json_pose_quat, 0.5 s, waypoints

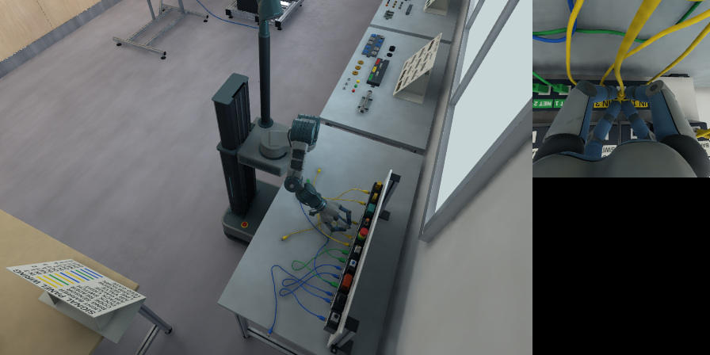R 539 -261 88, 79 6 -61, 38 73 57, 14, tips 0 -20 157, 20 0 156, 0 13 153, -13 0 153. Base. Camera 497 -1027 1385, -25 54 -81, 91 41 -1
{"arm": {"position": [0.539, -0.261, 0.088], "rotation": [0.403, 0.316, 0.839, 0.186], "gripper": 0.014, "thumb": [0.000, -0.020, 0.157], "index": [0.020, 0.000, 0.156], "middle": [0.000, 0.013, 0.153], "ring": [-0.013, 0.000, 0.153]}, "base": [0.000, 0.000, 0.000]}

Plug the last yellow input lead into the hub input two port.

{"arm": {"position": [0.547, -0.256, 0.073], "rotation": [0.394, 0.317, 0.843, 0.184], "gripper": 0.000, "thumb": [0.000, -0.016, 0.155], "index": [0.012, 0.000, 0.153], "middle": [0.000, 0.012, 0.153], "ring": [-0.012, 0.000, 0.153]}}
